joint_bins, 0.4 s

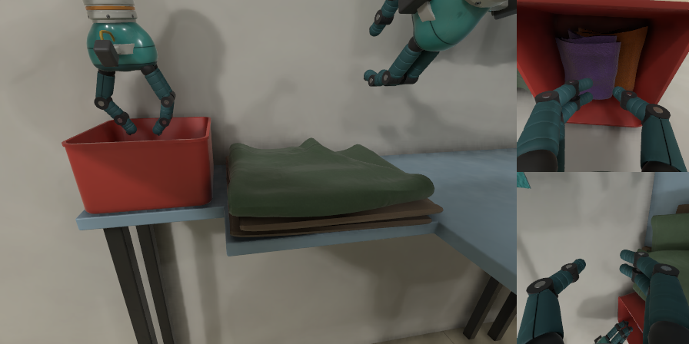R joints 73 85 -52 140 16 -74 -92, 559 -250 1005, 94 -2 -34, -34 0 -94, 49, tips 0 -34 146, 12 33 147, -12 33 147. L joints 101 47 -64 79 79 -88 -36, 620 117 895, 17 -4 -98, 0 100 -4, 28, tips 0 23 146, 12 -22 146, -12 -22 146. Torso joints 412. Base. Head -8 23. Camera 191 -14 978, 91 -14 -39, -15 -99 0

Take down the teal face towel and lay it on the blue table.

128 128 128 128 128 128 128 99 128 128 128 128 128 128 128 128 128 133 134 130 150 121 124 144 57 128 128 128 128 128 128 128 128 128 128 128 128 128 128 128
